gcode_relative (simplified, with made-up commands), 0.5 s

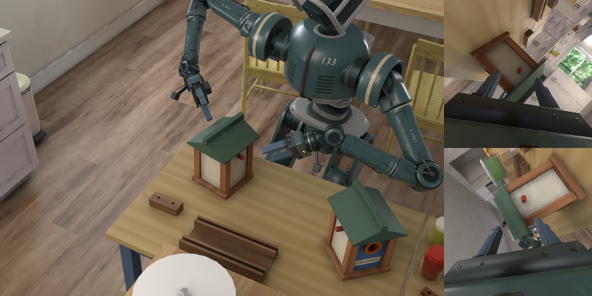R 352 -249 188, 52 84 -16, -31 1 -95, 70. L 378 36 166, 55 -73 -42, 59 -2 81, 70. Base. Camera 1513 751 1304, -60 -48 -64, -63 77 1

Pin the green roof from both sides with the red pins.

M2
